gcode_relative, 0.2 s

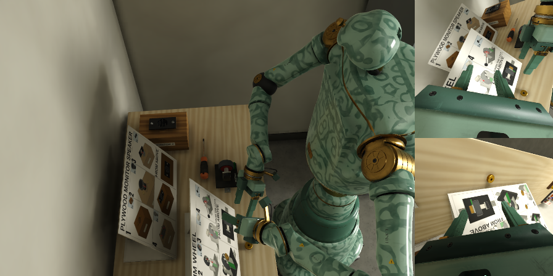R 385 135 125, 28 54 -79, -40 82 41, 76. L 432 239 270, 61 -59 -53, -74 -18 -65, 48. Base. Camera 477 757 1415, 1 -59 -81, -100 4 -5

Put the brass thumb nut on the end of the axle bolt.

T1 G91 G1 X-6.3 Y26.4 Z-10.5 A-2.6 B-9.5 C7.9 S76.0
